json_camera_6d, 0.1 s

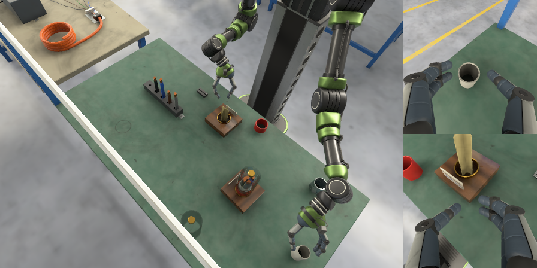R 110 -194 1250, -4 96 29, -100 -4 -2, 31, tips 0 -25 145, 12 24 147, -12 24 146. L 363 399 875, -12 98 16, -99 -12 4, 64, tips 0 41 145, 12 -40 146, -12 -40 146. Base. Camera 1039, 3 -51 -86
{"right": {"position": [0.110, -0.194, 1.250], "rotation": [0.009, 0.288, -0.958, -0.999, -0.038, -0.021], "gripper": 0.031, "thumb": [0.000, -0.025, 0.145], "index": [0.012, 0.024, 0.147], "middle": [-0.012, 0.024, 0.146]}, "left": {"position": [0.363, 0.399, 0.875], "rotation": [-0.061, 0.156, -0.986, -0.991, -0.124, 0.042], "gripper": 0.064, "thumb": [0.000, 0.041, 0.145], "index": [0.012, -0.040, 0.146], "middle": [-0.012, -0.040, 0.146]}, "base": [0.000, 0.000, 0.000]}

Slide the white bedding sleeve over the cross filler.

{"right": {"position": [0.110, -0.194, 1.250], "rotation": [0.009, 0.288, -0.958, -0.999, -0.038, -0.021], "gripper": 0.031, "thumb": [0.000, -0.025, 0.145], "index": [0.012, 0.024, 0.147], "middle": [-0.012, 0.024, 0.146]}, "left": {"position": [0.362, 0.414, 0.893], "rotation": [-0.061, 0.158, -0.986, -0.991, -0.124, 0.042], "gripper": 0.064, "thumb": [0.000, 0.041, 0.145], "index": [0.012, -0.040, 0.147], "middle": [-0.012, -0.040, 0.147]}, "base": [0.000, 0.000, 0.000]}
